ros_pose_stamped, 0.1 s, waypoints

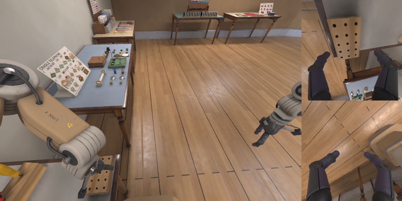R 359 -555 120, -1 -1 -100, -75 67 0, 64, tips 0 -41 146, 0 40 146. L 276 218 106, 21 20 -96, 0 98 21, 117, tips 0 67 146, 0 -66 147. Base. Head -4 44. Camera 99 -8 670, 72 -5 -70, -7 -100 0
right_pose: {position: {x: 0.3586, y: -0.5546, z: 0.1204}, orientation: {x: 0.408, y: -0.913, z: 0.003, w: 0.006}}
right_gripper: {position: 0.0641}
right_thumb: {thumb_x: 0.0000, thumb_y: -0.0406, thumb_z: 0.1462}
right_index: {index_x: 0.0000, index_y: 0.0402, index_z: 0.1464}
left_pose: {position: {x: 0.2763, y: 0.2180, z: 0.1063}, orientation: {x: 0.010, y: 0.989, z: 0.103, w: 0.105}}
left_gripper: {position: 0.1166}
left_thumb: {thumb_x: 0.0000, thumb_y: 0.0670, thumb_z: 0.1458}
left_index: {index_x: 0.0000, index_y: -0.0661, index_z: 0.1468}
base: {forward: 0.0000, left: 0.0000, turn_left: 0.000}
head: {pan: -0.069, tilt: 0.768}

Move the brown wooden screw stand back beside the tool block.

right_pose: {position: {x: 0.3591, y: -0.5546, z: 0.1202}, orientation: {x: 0.409, y: -0.913, z: 0.007, w: 0.004}}
right_gripper: {position: 0.0639}
right_thumb: {thumb_x: 0.0000, thumb_y: -0.0407, thumb_z: 0.1463}
right_index: {index_x: 0.0000, index_y: 0.0396, index_z: 0.1464}
left_pose: {position: {x: 0.2764, y: 0.2181, z: 0.0924}, orientation: {x: 0.017, y: 0.989, z: 0.102, w: 0.106}}
left_gripper: {position: 0.1157}
left_thumb: {thumb_x: 0.0000, thumb_y: 0.0670, thumb_z: 0.1459}
left_index: {index_x: 0.0000, index_y: -0.0655, index_z: 0.1468}
base: {forward: 0.0001, left: 0.0001, turn_left: 0.000}
head: {pan: -0.071, tilt: 0.768}
